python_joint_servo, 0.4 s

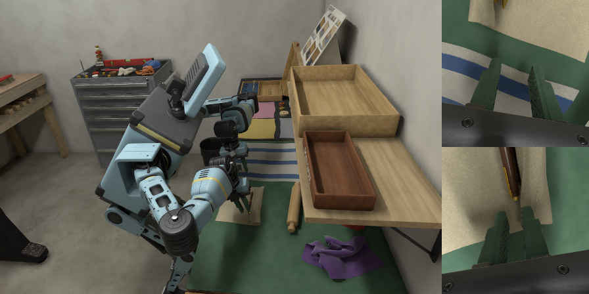R joints 127 61 -88 142 73 -88 -9, 425 -230 44, 35 0 -94, 94 -1 35, 16. L joints 131 7 -84 116 83 -99 16, 400 -35 82, 27 0 -96, -96 4 -27, 31. Torso joints 269. Base. Camera 511 -1073 833, -15 84 -52, 99 13 -8
right.servo_j([2.209, 1.063, -1.532, 2.473, 1.270, -1.542, -0.152])
right.gripper.move(0.016)
left.servo_j([2.285, 0.124, -1.469, 2.026, 1.450, -1.720, 0.276])
left.gripper.move(0.031)
torso.move(0.269)
base.move(0.000, 0.000, 0.000)

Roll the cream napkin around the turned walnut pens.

right.servo_j([2.257, 1.072, -1.480, 2.425, 1.487, -1.597, -0.212])
right.gripper.move(0.025)
